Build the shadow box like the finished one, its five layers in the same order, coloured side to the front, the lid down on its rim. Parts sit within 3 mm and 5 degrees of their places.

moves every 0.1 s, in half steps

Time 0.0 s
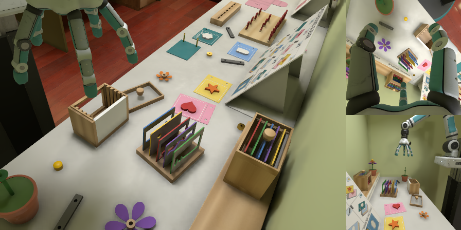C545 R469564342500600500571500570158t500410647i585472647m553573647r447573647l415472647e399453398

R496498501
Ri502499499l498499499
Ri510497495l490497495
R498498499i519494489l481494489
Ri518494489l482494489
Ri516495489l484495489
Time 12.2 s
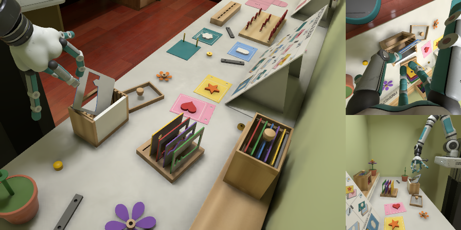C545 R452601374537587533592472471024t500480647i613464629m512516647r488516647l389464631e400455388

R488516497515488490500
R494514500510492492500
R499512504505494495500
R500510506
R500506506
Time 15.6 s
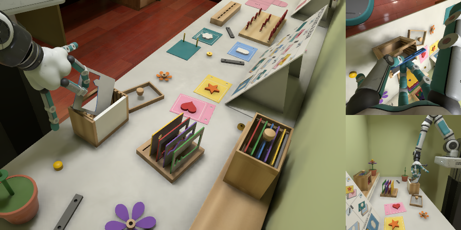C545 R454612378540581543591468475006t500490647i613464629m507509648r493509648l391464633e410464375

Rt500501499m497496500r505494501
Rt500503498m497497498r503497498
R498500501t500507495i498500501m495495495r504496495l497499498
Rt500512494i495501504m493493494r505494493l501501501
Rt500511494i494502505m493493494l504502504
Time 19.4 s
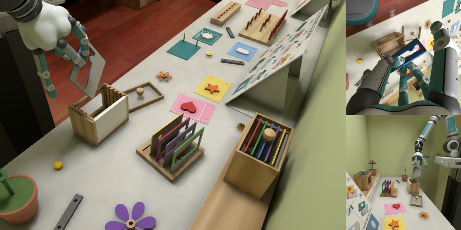C545 R457591379536588531592474470002t500493646i589471645m507507647r494508647l406470643e394451399

R515502506480518520500
R515502506480518520500
R515502504482518520500
R517502505484518521500t501505497r509493494
R517502505486518521500
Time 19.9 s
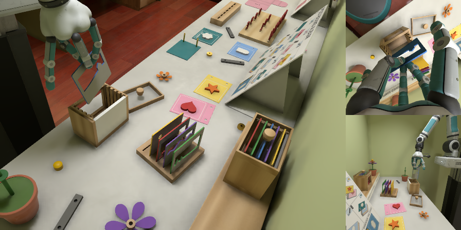C545 R461593380521597510590485458002t500493646i589471645m507507647r494508647l406470643e395451405

R515502504486520521500
R514504504487518519500m494493495r505493495
R512504503489516518500
R508502502492512516500
R506502502494510513500m493493495
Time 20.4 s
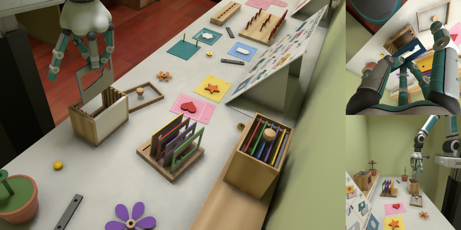C545 R465594381503600497584496446002t500493646i589471645m507507647r494508647l406470643e402452405

R502502501496508509500
R500500500497504505500r506493495
R498500499
R498500499499502502500
hold
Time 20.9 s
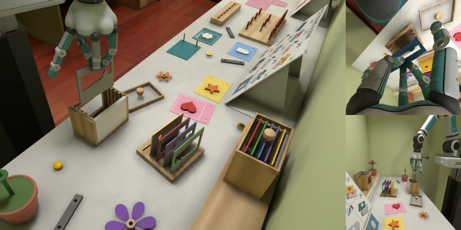C545 R465595381498600494582499443002t500493646i589471645m506507647r494508647l406470643e406453405

hold
hold
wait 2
R498502499t500504498m493492494r507493494
R498506499500498500500
R498508499498498499500
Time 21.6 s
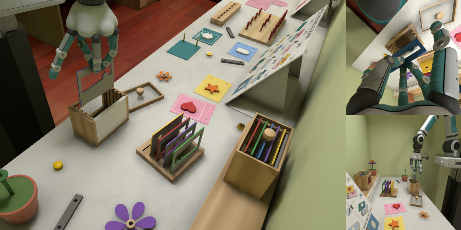C545 R466596381497600494582499443002t500492646i589471645m506507647r494507647l406470643e407454405

R498508499498498499500
R498510499
R498510499
R498510499
R499508502
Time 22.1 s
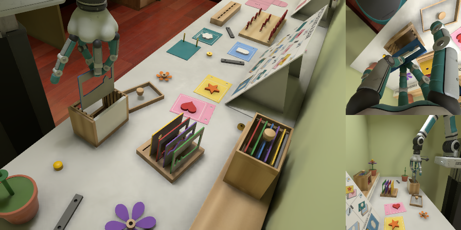C545 R466599380497600493583498444002t500492646i589471645m506507647r494507647l406470643e409455404

R501504504
R499506504m494493495r507493494
R496508501
R495508497502500499500
R495508495
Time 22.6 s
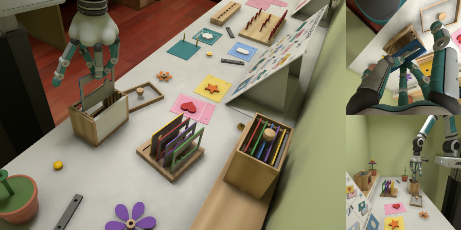C545 R466601381498600494583499444002t500492646i589471645m506507647r494507647l406470643e411455403

R495506497502500499500
hold
hold
R498498499
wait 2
R497508497505500497500
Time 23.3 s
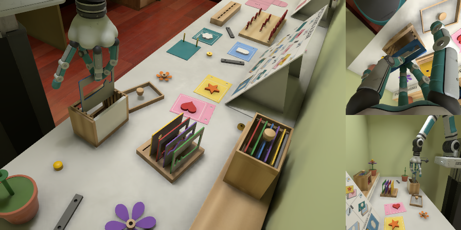C545 R466602380498600495583499444002t500492646i589471645m507507647r494507647l406470643e412456403

R494520492509500496500
R492532492507500496500
R495538495505500497500
R496544499502500499500
R498548499m493492494r508494494
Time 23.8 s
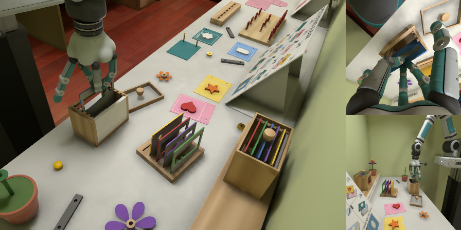C545 R465611379501600501583500444002t500492646i589471645m507507647r494507647l406470643e419460398

R498546499
R496540499t500506497m494493495r505493496
R496528501
R498516501t500505497m493492494
Rm493493494r506493494
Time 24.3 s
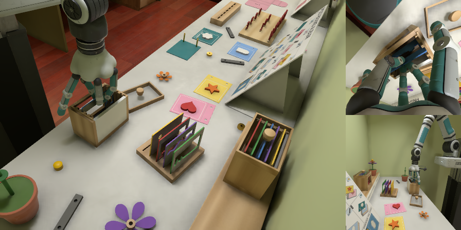C545 R465621379501600501583500444002t500492646i589471645m506507647r494507647l406470643e427465394

hold
hold
Rt500503499m497496498r503497498
Rt500500501m500500501r500500501
Rt500499500m500501500
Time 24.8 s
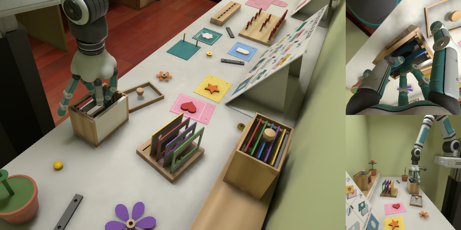C545 R465621379501600501583499444004t500491647i589471645m507508648r493508648l406470643e427465394

Rm500500499r500500499
Rt500499499m500501499r500500499
Rt500499499m501501499r499501499
Rt500496500m502503500r498503500
hold
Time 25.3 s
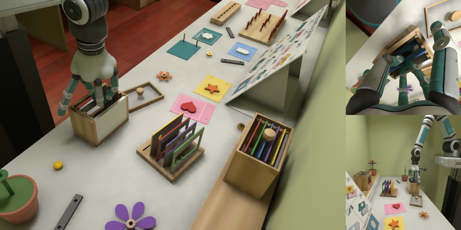C545 R465621379501600501583499444009t500488646i589471645m508510647r492510647l406470643e427465394

Ri508498496l494498496
Ri513496492m500501500l490497493
Ri513496492l486495490
Ri513496492l489496492
R501492498t500499500i509497494l491497492
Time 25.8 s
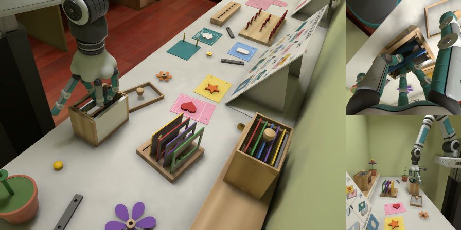C545 R465621379501600501583500444012t500486646i604466636m509511647r491511647l392465634e427465394

R505482497i508497494l494498495
R523480492500502500500i507498494
R548482482500504500500
R569488473500506500500t500501500l496499496
R585490469500508500500l497499497
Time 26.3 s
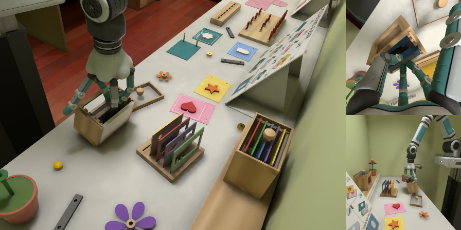C545 R478617375501600501581500441013t500485647i612464629m509511647r491511647l389464631e428466394

R592492466500508500500
R594494467498506499500t500502500
R587494469498506499500t500501500
R578494471500508500500
R564494476t500499500
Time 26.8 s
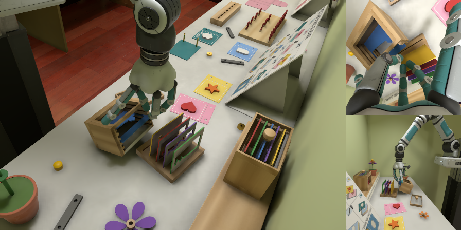C545 R502616366500600500577500436012t500486647i613464629m509511647r491511647l389464631e438475391

R551496480501504498500
R539496485499504498500
R526496488
R514498493
R507498498
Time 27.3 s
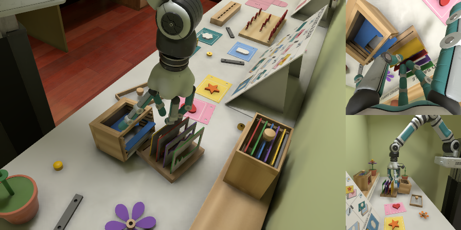C545 R511615363500600500575500434013t500485647i613464629m509511647r491511647l389464631e443481389

R502498499
hold
hold
hold
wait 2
R503496495500502500500
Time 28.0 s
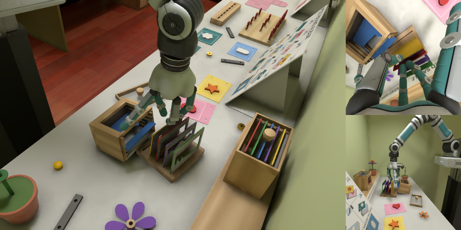C545 R511615363500600500575499434013t500485647i613464629m509511647r491511647l389464631e443481389

R509494488
R512496487
R509498488500500500500
R504500493
R501498498
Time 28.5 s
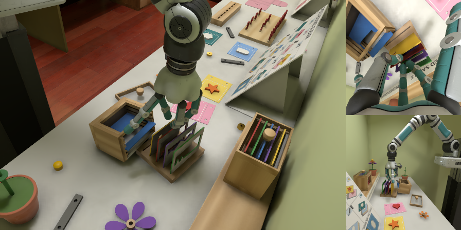C545 R514615360500600500575500434013t500485647i613464629m509511647r491511647l389464631e444483388

hold
hold
R498498499
hold
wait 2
R490498506
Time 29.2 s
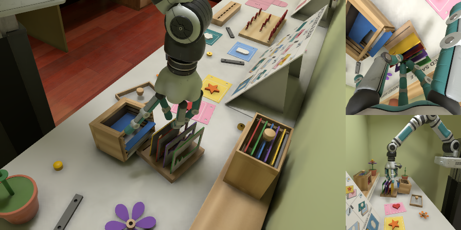C545 R514615360500600500575500434013t500485647i613464629m509511647r491511647l389464631e444483388

R484496512
R484496514
R487498511
R492500506
hold
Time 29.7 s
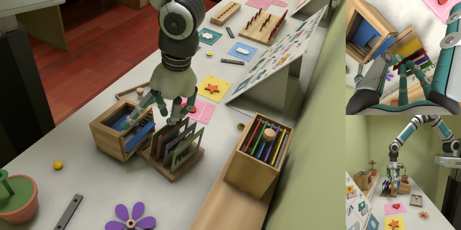C545 R512615363500600500575500434013t500485647i613464629m509511647r491511647l389464631e443481389

hold
R496498501
hold
hold
hold
R502496492
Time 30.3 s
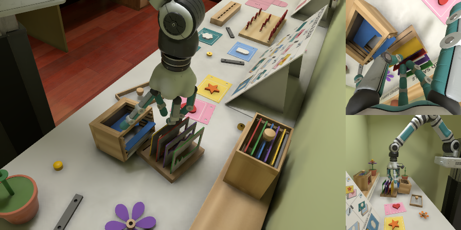C545 R512615363500600500575500434013t500485647i613464629m509511647r491511647l389464631e443481389

R507496487
R509498488
R509498490
R503498495
R501498498
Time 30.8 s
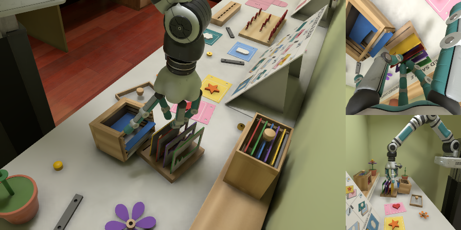C545 R514615360500600500575500434013t500485647i613464629m509511647r491511647l389464631e444483388

hold
R498498499
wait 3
R490498506
R485496510500498500500
R484496512
